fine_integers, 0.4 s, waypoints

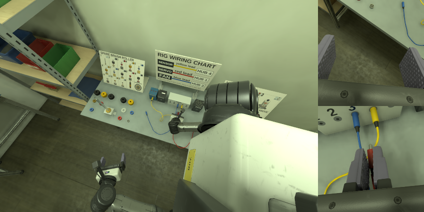R 123 -402 91, -6 -79 -61, -100 7 0, 10. L 398 23 314, 35 -71 -62, -89 -45 1, 94. Base. Camera 177 -57 962, 12 -39 -91, -96 -29 0
12270,-40219,9053,16014,-17196,7943,1025,39812,2266,31365,21053,-12901,10193,9400,0,0,0

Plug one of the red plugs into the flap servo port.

26988,-44013,8389,16583,-16678,8307,0,39811,2276,31372,21052,-12903,10188,9400,-16,-3,0
